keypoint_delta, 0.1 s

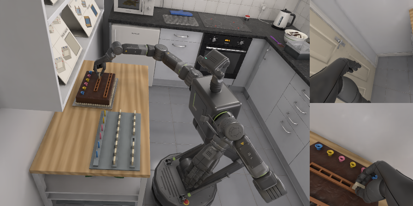R -273 895 1318, -4 98 -20, -100 -4 1, 4, tips 15 36 125, 24 56 126, 7 56 126, -10 42 56, -22 42 51. L 253 740 493, 0 100 1, 75 0 66, 96, tips 15 12 123, 21 -106 124, 4 -106 125, -13 -107 122, -28 -104 102. Base. Camera 999, 8 64 76, 99 -12 0

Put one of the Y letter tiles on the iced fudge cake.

R500501500505500499496500499t500500500i500502500m500502500r500499501l500500501 L500500500500500500500500500 B500500500
